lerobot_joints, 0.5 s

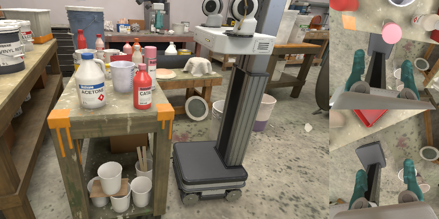R joints 31 4 6 129 0 46 -25, 342 -308 1089, 1 0 -100, 0 -100 0, 72. L joints -19 12 3 115 -1 54 22, 400 49 1112, 0 0 -100, 0 -100 0, 72. Torso joints 756. Camera 505 1033 1190, -14 -88 -46, -99 14 5
{"right_j1.pos": 31.1, "right_j2.pos": 4.2, "right_j3.pos": 5.8, "right_j4.pos": 129.2, "right_j5.pos": -0.2, "right_j6.pos": 45.9, "right_j7.pos": -24.9, "right_grip.pos": 100, "left_j1.pos": -18.8, "left_j2.pos": 11.5, "left_j3.pos": 2.9, "left_j4.pos": 114.7, "left_j5.pos": -0.7, "left_j6.pos": 53.7, "left_j7.pos": 22.0, "left_grip.pos": 100, "t1.pos": 756.4}

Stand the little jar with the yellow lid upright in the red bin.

{"right_j1.pos": 21.8, "right_j2.pos": 18.4, "right_j3.pos": 8.7, "right_j4.pos": 118.3, "right_j5.pos": -3.0, "right_j6.pos": 36.6, "right_j7.pos": -8.1, "right_grip.pos": 100, "left_j1.pos": -18.8, "left_j2.pos": 11.5, "left_j3.pos": 2.9, "left_j4.pos": 114.7, "left_j5.pos": -0.7, "left_j6.pos": 53.8, "left_j7.pos": 22.1, "left_grip.pos": 100, "t1.pos": 756.4}
